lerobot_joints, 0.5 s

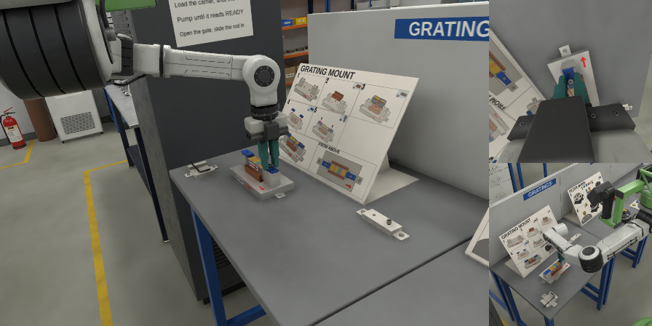R joints -92 83 104 97 -81 -77 81, 671 300 82, 1 0 -100, -100 -2 -1, 16. Torso joints 486. Base. Camera 425 -443 447, 21 88 -42, 95 -28 -11
{"j1.pos": -91.6, "j2.pos": 83.2, "j3.pos": 103.7, "j4.pos": 97.4, "j5.pos": -81.2, "j6.pos": -77.0, "j7.pos": 81.1, "grip.pos": 17, "t1.pos": 486.0, "forward.pos": 0.0, "left.pos": 0.0, "turn_left.pos": 0.0}

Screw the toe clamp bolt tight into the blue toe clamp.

{"j1.pos": -92.2, "j2.pos": 80.2, "j3.pos": 100.6, "j4.pos": 97.5, "j5.pos": -78.4, "j6.pos": -80.8, "j7.pos": 16.6, "grip.pos": 18, "t1.pos": 485.7, "forward.pos": 0.0, "left.pos": -0.1, "turn_left.pos": 0.0}
